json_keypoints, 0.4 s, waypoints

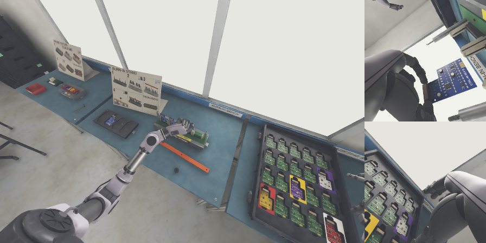R 593 -448 250, 30 -21 -93, 95 12 28, 96, tips 15 -12 123, 26 105 124, 5 106 125, -16 106 122, -40 102 103. L 605 247 177, 100 8 -1, -8 98 -19, 19, tips 15 -23 109, 23 -68 110, 5 -45 63, -12 -43 56, -28 -40 51. Base. Camera 222 39 744, 51 32 -80, 53 -85 0
{"right": {"points": [556.9, -423.2, 361.6, 538.0, -454.8, 233.5, 648.4, -441.2, 266.3], "thumb": [15.0, -12.0, 123.1], "index": [25.9, 105.4, 124.4], "middle": [5.0, 106.3, 125.3], "ring": [-16.1, 106.2, 121.7], "little": [-39.7, 102.0, 103.2]}, "left": {"points": [485.3, 237.1, 178.1, 603.3, 265.8, 173.7, 606.4, 227.8, 181.2], "thumb": [15.1, -22.9, 109.2], "index": [22.8, -68.2, 110.3], "middle": [5.0, -45.2, 62.6], "ring": [-11.7, -42.6, 55.7], "little": [-27.7, -39.9, 50.7]}, "base": [0.0, 0.0, 0.000]}

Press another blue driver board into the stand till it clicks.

{"right": {"points": [557.0, -423.4, 361.7, 538.2, -455.0, 233.6, 648.6, -441.4, 266.5]}, "left": {"points": [485.5, 236.9, 175.5, 604.2, 258.0, 172.6, 606.0, 235.2, 177.0], "thumb": [17.2, -42.7, 100.8], "index": [21.8, -51.1, 101.3], "middle": [5.0, -44.4, 63.2], "ring": [-11.6, -42.4, 55.8], "little": [-27.4, -39.7, 51.0]}, "base": [0.0, 0.3, 0.000]}
